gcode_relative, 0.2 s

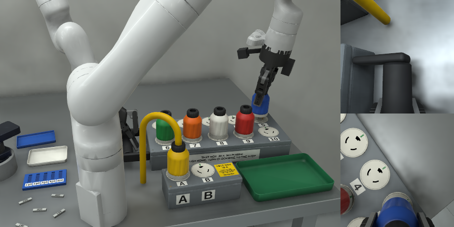R 550 -456 137, -2 17 -98, 98 18 1, 47. L 250 -220 35, 8 -49 -87, -64 64 -42, 29. Camera -339 -800 557, 71 53 -46, 60 -80 0

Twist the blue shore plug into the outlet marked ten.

T1 G91 G1 X-0.9 Y-1.8 Z14.8 A0.0 B0.0 C0.0 S37.3
T2 G91 G1 X0.0 Y0.0 Z0.0 A0.0 B0.0 C0.0 S0.1
